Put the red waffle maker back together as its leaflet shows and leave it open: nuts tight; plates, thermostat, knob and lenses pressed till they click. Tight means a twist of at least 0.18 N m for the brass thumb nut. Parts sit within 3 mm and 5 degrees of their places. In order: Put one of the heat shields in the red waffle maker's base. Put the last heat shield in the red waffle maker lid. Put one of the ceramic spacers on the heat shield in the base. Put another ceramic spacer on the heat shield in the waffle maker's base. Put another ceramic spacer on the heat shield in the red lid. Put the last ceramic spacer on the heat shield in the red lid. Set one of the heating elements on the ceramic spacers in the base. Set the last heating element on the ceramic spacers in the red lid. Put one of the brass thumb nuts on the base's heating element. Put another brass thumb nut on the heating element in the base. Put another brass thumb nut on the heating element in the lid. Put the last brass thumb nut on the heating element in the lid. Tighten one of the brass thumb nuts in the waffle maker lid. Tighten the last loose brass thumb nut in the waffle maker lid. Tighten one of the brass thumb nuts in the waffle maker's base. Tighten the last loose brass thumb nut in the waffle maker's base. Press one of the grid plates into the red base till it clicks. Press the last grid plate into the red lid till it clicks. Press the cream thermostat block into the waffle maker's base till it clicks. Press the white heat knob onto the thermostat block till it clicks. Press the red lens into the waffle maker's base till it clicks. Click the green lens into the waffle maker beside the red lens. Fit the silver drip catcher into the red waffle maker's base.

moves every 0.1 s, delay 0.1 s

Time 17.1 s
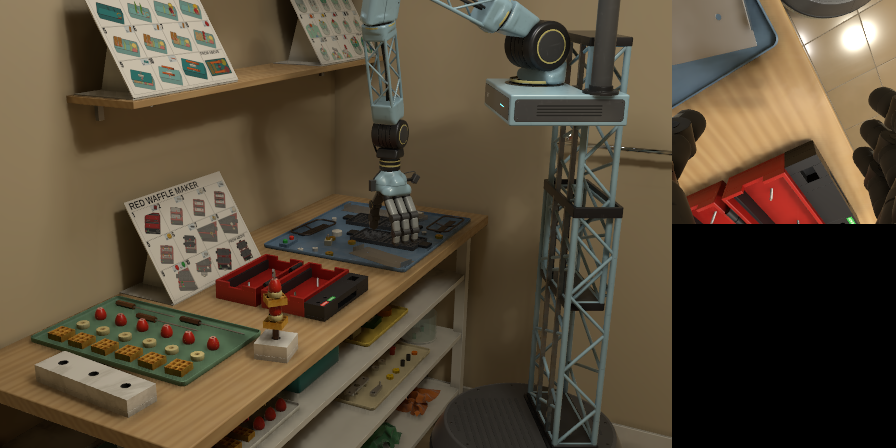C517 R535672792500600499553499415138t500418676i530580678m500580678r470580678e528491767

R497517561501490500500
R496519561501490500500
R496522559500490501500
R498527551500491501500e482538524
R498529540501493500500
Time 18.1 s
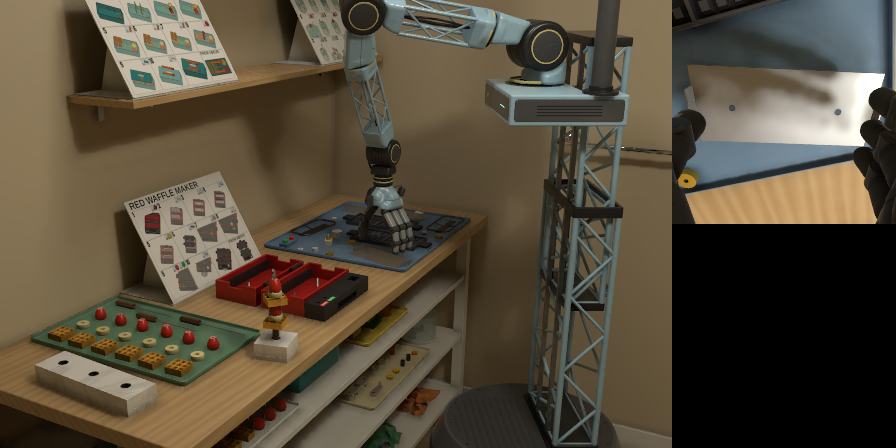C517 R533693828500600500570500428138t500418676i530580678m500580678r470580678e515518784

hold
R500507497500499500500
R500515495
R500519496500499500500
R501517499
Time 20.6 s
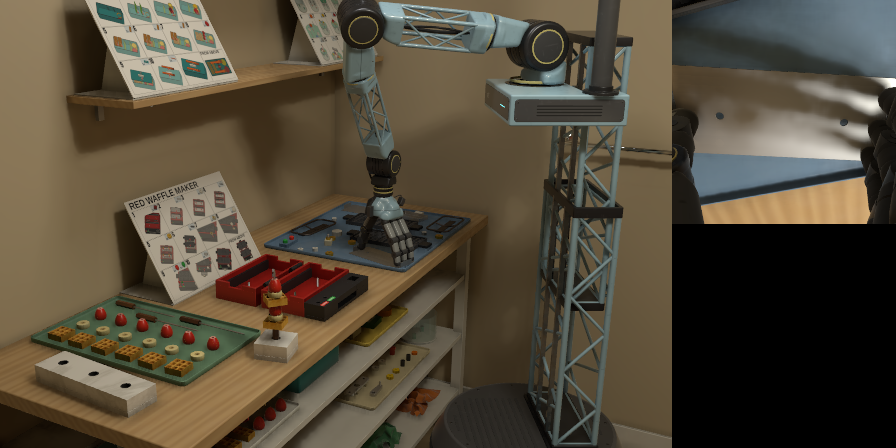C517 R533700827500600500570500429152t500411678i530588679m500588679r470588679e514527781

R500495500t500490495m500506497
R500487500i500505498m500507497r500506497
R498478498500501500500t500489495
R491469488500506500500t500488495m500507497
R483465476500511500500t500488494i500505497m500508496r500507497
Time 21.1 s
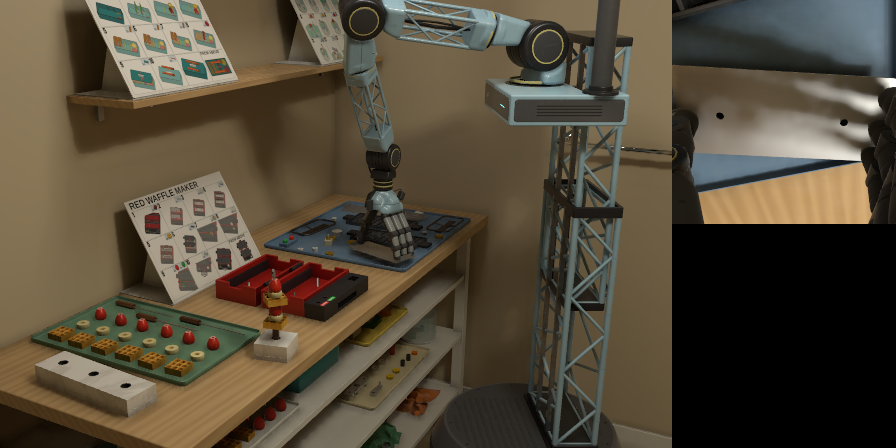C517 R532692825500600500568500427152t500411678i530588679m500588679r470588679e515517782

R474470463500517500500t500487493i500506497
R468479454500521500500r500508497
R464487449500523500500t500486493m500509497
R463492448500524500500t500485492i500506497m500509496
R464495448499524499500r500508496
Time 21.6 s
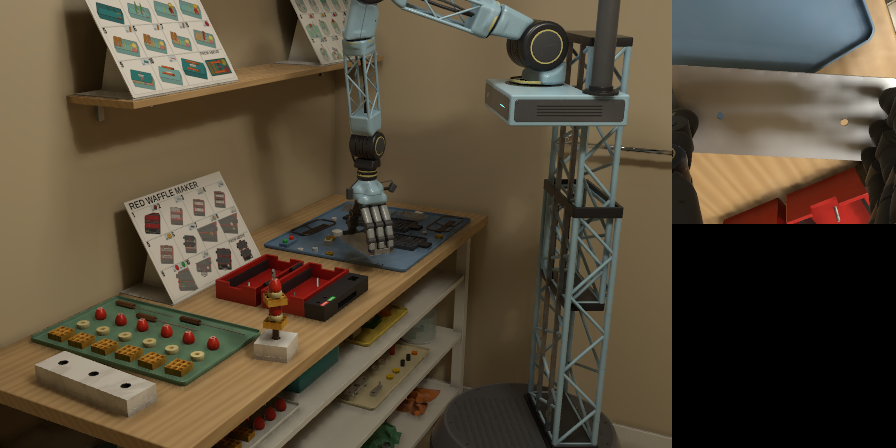C517 R516682802499600501538501407152t500411677i530589678m500588679r470588679e520498789

R464497448499524499500t500484492i500507497m500509496
R463497448499524500500t500484492m500510496r500509496
R463497446499524501500t500484492
R463497446499524501500t500483492
R464498447499523500500t500482492m500510496
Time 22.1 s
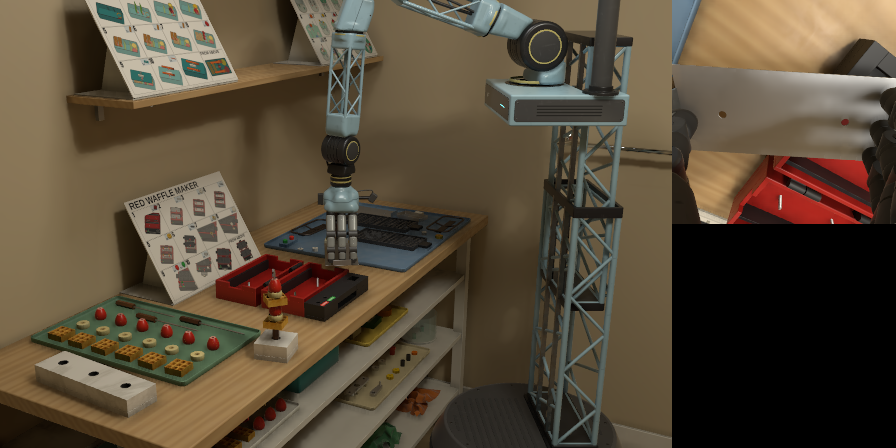C517 R497680775500600501495501400152t500411676i530589678m500589678r470589678e520499789

R464498449499523500500
R464498449500523500500t500482491r500509496
R467502452500522501500i500508497m500511495r500510496
R471507458500519501500t500481490
R481513473499512501500t500480490m500511495
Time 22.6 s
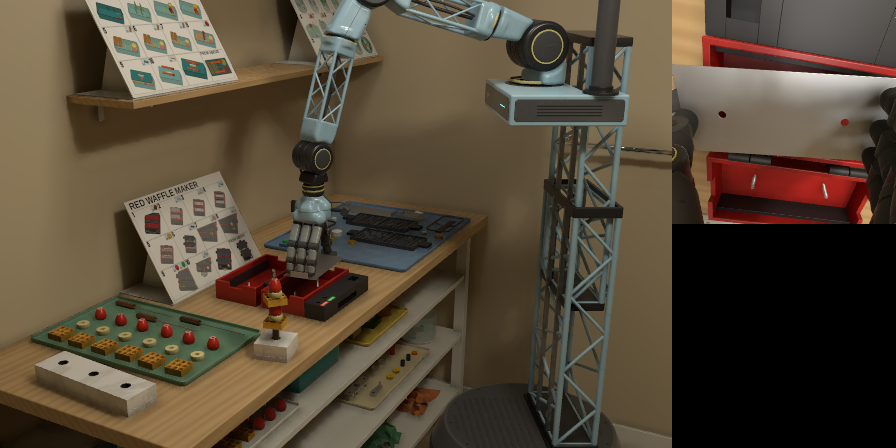C517 R480681751500600501457501410152t500411677i530589678m500589679r470589678e519507777

R491515487499506501500m500511495r500510496
R498511498t500479489
R500504500t500479488m500512494r500511495
Rt500478487i500509496
Rm500513494
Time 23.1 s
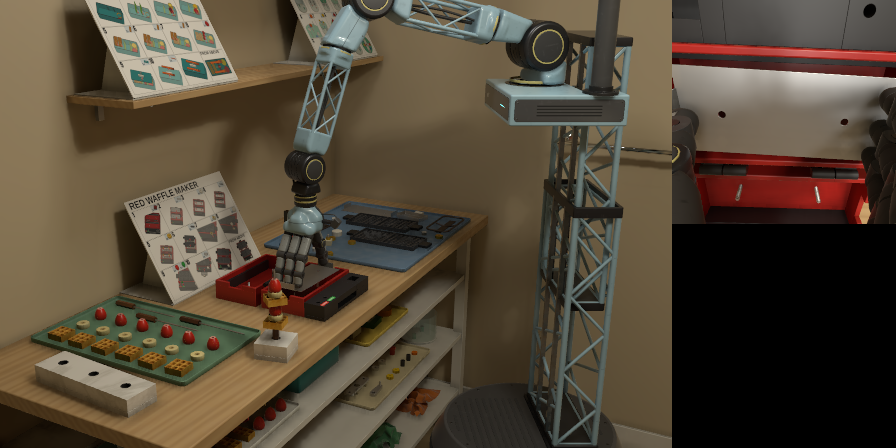C517 R477685747500600500452500412152t500411677i530589679m500589678r470589679e518512774

Rt500477487
Rt500478488
R500499501r500512494
Rt500478489
R500499501t500479489m500514494
Rt500479490i500510496
hold
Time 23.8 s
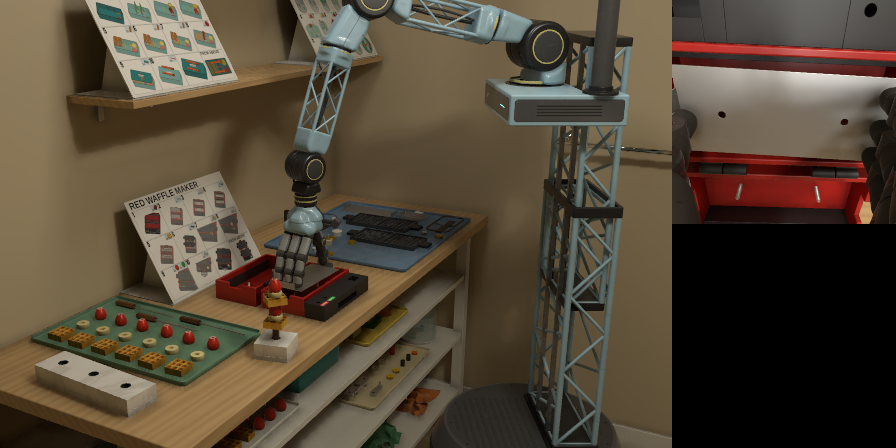C517 R477685748500600500452500412152t500411677i530589679m500589679r470589678e518512775

Rr500513494
R500501500
R500503500501500499500i500510495m500514493
R500505500501499499500t500477487
R499506500501499499500t500476486
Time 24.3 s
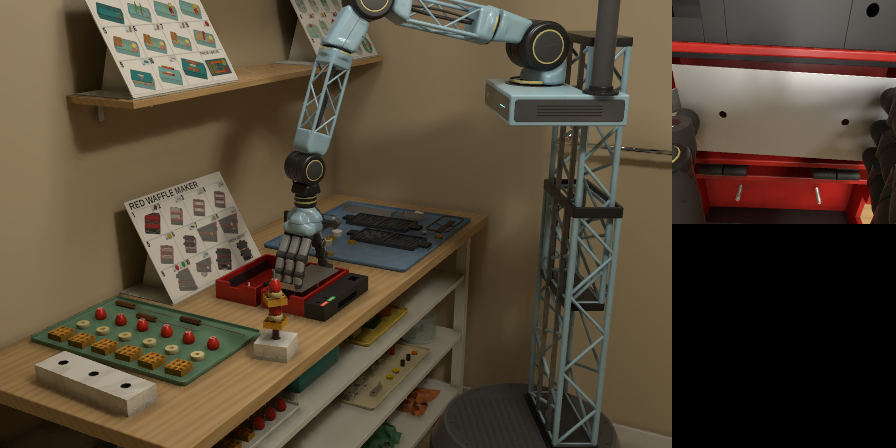C517 R477686748500600501452501412152t500412678i530590678m500589678r470590678e518513774

R499506501t500475486m500514494
R500506501500500499500t500475486m500514494
R500506500500500499500t500475486
R500506500t500474486
R500505500
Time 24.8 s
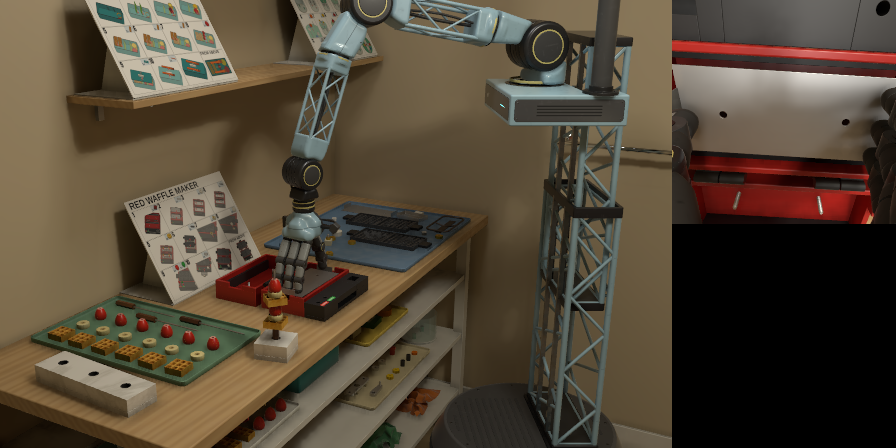C517 R477689748502600501453502412152t500411677i530590678m500589679r470589678e517517775

R501504500r500513495
R501503501m500515493
R501503501t500474485
R500502501t500473484
R500503500m500515492r500513493
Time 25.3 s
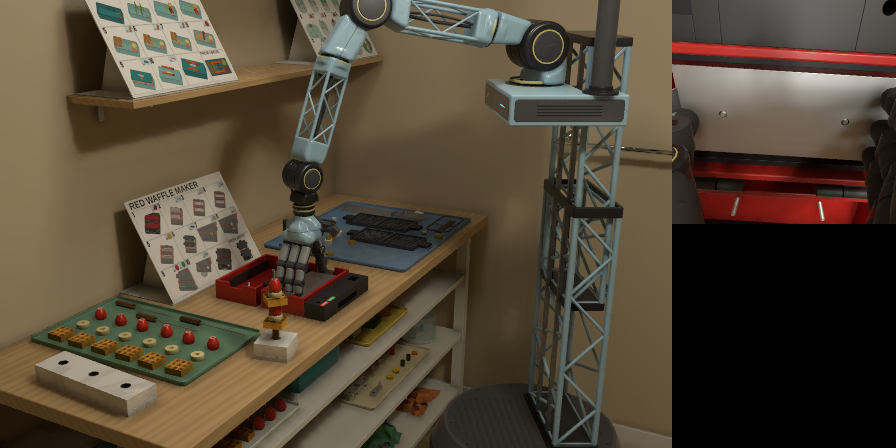C517 R477691748502600501453502412152t500411677i530590678m500589679r470589679e517518774

R500504500t500473484
R500505500t500473485m500516492
R500505500
R500505500r500514493
R500506500i500511495
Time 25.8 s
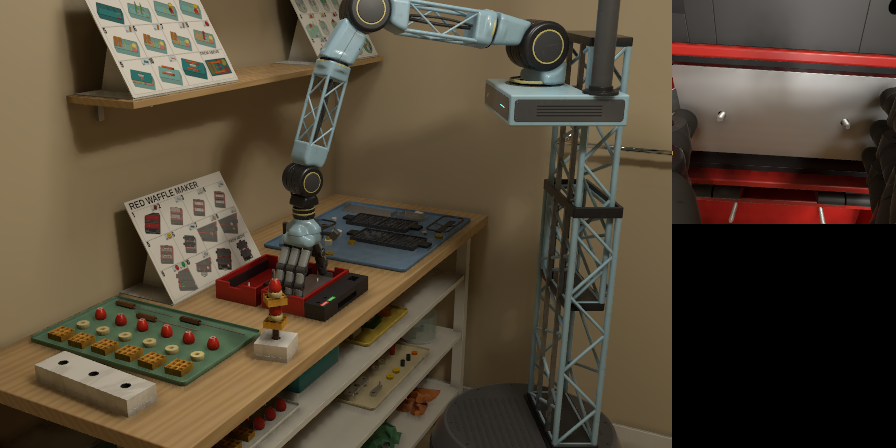C517 R477694748502600501453502412152t500411677i530589678m500588678r470589678e516521774

R500506501m500517492r500515493
R500506501
R500505500
R500505500i500512495m500518492
Rr500516493
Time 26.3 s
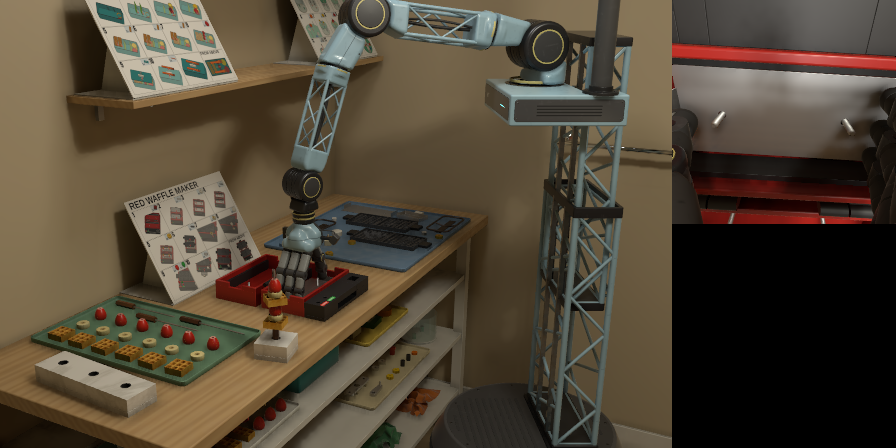C517 R477697748502600501453502412152t500411677i530589678m500589678r470589678e516524774

Rt500472484
hold
Rm500518491
Rt500484492i500505497m500509496r500507497
Rt500498497i500497499m500499499r500498499
R500500500t500504498i500493499m500493499r500493499
R500499500t500502499i500495500m500491499r500496500
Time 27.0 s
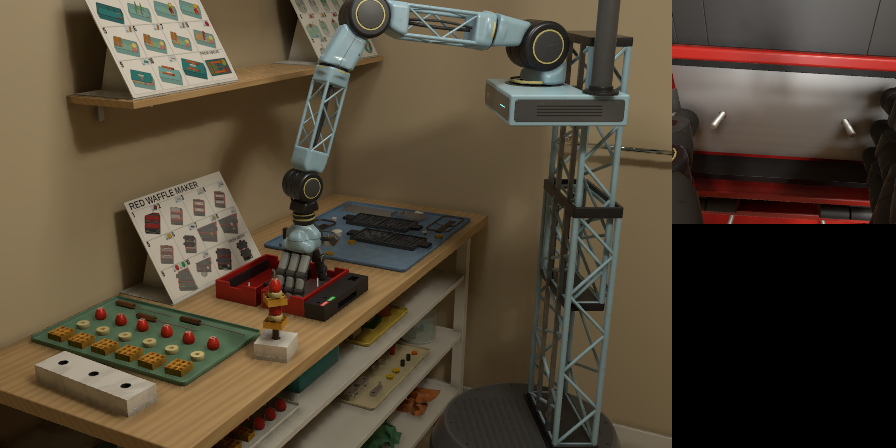C517 R477697748502600501453502412152t500411676i530588678m500588678r470588678e516524774

R500498500t500504500i500494500m500496500r500495500
R500497500t500504500m500497500r500496500
R500494501m500499500
R500486500t500504502i500497501m500497501r500498501
R501476502t500516504i500490502m500490502r500491502
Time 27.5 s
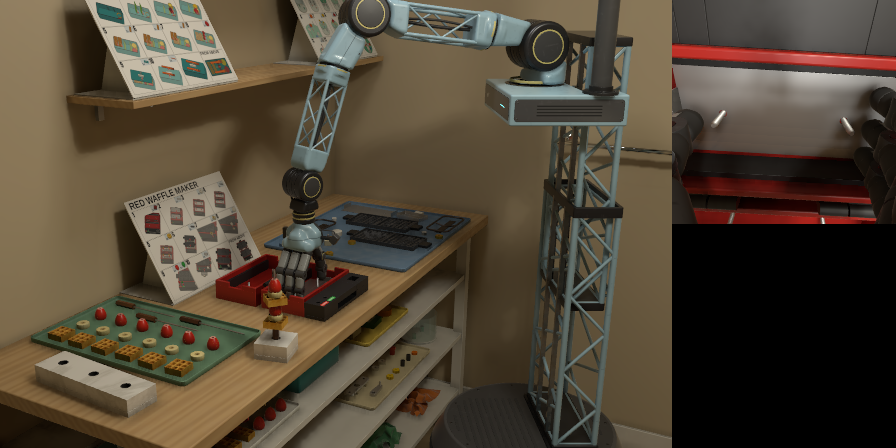C517 R477695748502600501453502412139t500417676i530580678m500580678r470580678e516521774

R503465512500502500500t500501500i500500501m500500499r500499500
R506460526500506500500t500505500i500498500m500498500r500497500
R510465542500510499500t500493497i500505499m500505499r500504499
R513475555500512499500t500495498
R515486562500513499500
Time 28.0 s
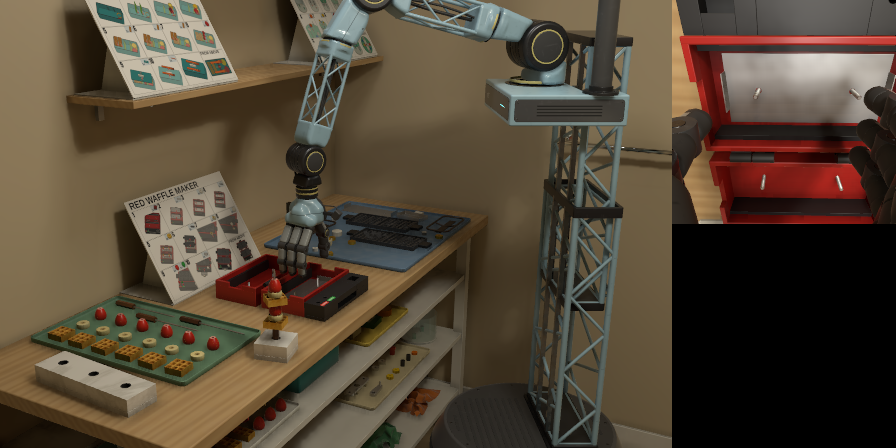C517 R480679760502600501445502417133t500421677i530577679m500578679r470577679e519503784

R516493564500514500500
R516497564500515500500
R515499564500515500500
R516500564500515499500
R517500565500514499500
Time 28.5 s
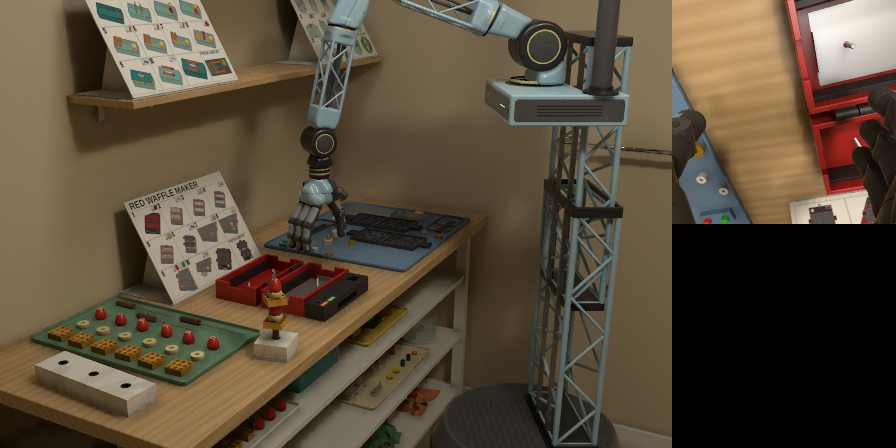C517 R488676793502600500425501434137t500418676i530579678m500579678r470579678e520497805

R516499565500514500500
R516500564500514500500
R516500564501515500500
R516500564501515500500
R516500564500514500500
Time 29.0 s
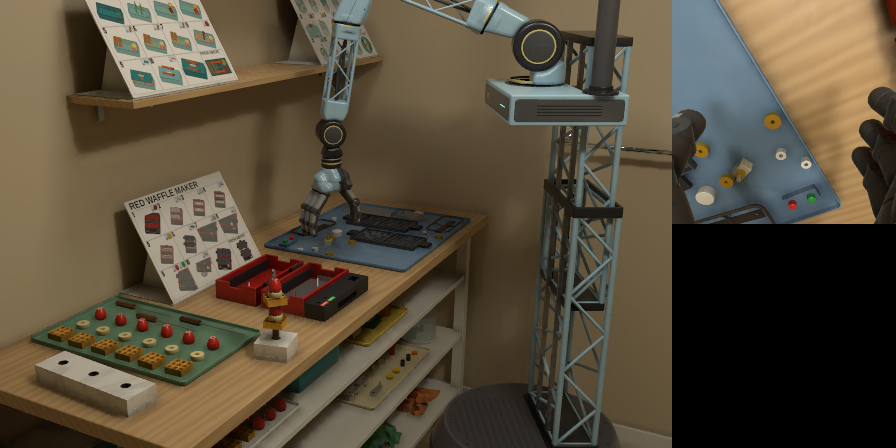C517 R496676826502600500411501455137t500418676i530579678m500579678r470579678e523495828

R516500564500514500500
R516500564500515500500
R516500563500515500500
R517500563500514500500
R516500565500514500500
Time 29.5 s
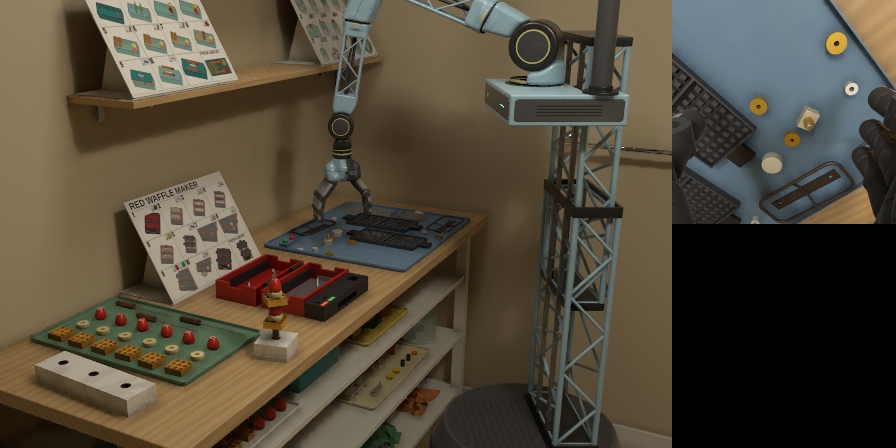C517 R505676858501600499402501479137t500418676i530579678m500579678r470579678e532495855

R516500564501514500500
R516500563501515500500
R515500563500515501500
R516500564500514501500
R517500565500514501500
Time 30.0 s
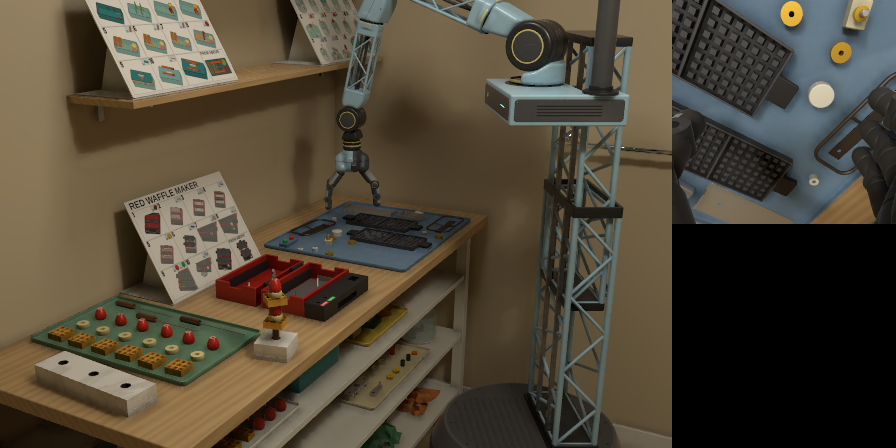C517 R513676891501600499400501505137t500418676i530579678m500579678r470579678e546498877

R516500563501514500500
R515500563501515500500
R515500563500515500500
R516501564500514500500
R517503564501514501500
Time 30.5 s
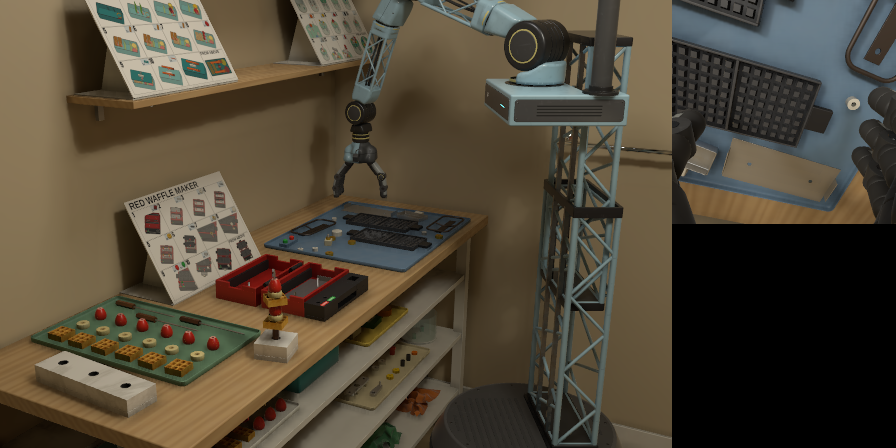C517 R521676924501600499405501531137t500418676i530579678m500579678r470579678e559504894

R516508562501514501500
R515514560501514500500
R512524550501511500500
R509532537501508501500
R506532519501505501500
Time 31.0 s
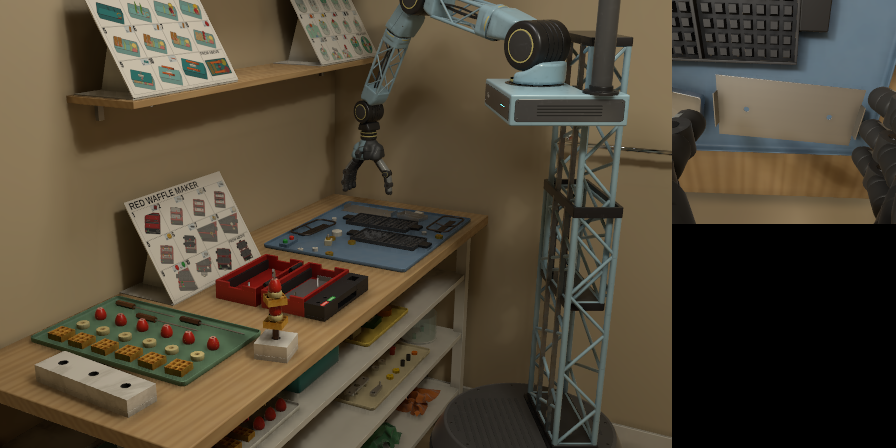C517 R528683953501600499414501551137t500418676i530579678m500579678r470579678e568520905

R502525507
R500514500
hold
R500499500
hold
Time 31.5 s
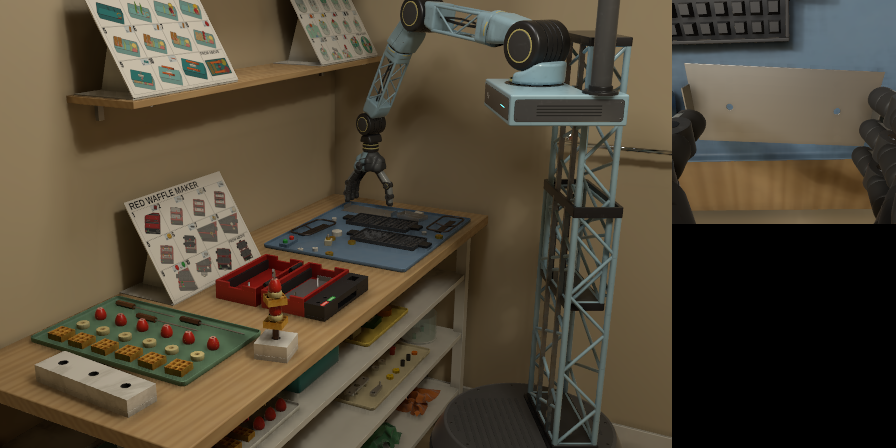C517 R529692956500600500416500554137t500418676i530579678m500579678r470579678e568527907

hold
hold
R500500499
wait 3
R500508500t500497500i500503500m500504500r500504500
R500515500500499500500t500493500i500507500m500507500r500507500
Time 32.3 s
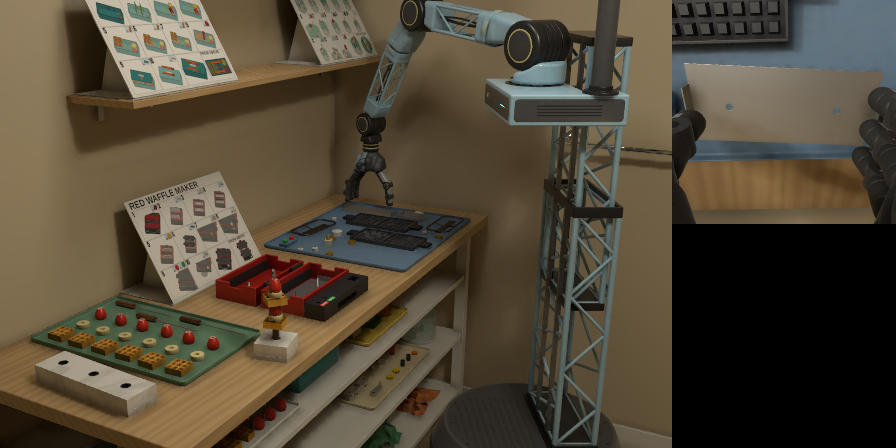C517 R529692956500600500416500554138t500418676i530580678m500579678r470579678e568527907

R500519500t500491500i500509500m500509500r500509500
R500516501500499500500t500493500i500507500r500507500
R500510500m500503500
R500504500t500497500
Rm500503499
